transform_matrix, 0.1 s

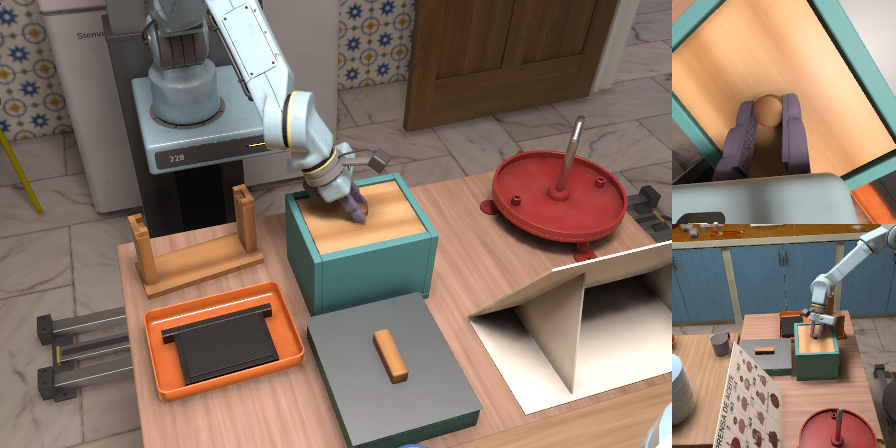R 654 189 159, 24 49 -84, 91 -42 1, 23. Base. Camera 1419 -116 878, -70 25 -67, 31 95 2
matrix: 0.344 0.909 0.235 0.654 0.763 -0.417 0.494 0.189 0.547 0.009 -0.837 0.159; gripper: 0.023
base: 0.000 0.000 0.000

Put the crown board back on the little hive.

matrix: 0.342 0.910 0.235 0.654 0.765 -0.415 0.493 0.189 0.546 0.011 -0.838 0.157; gripper: 0.042
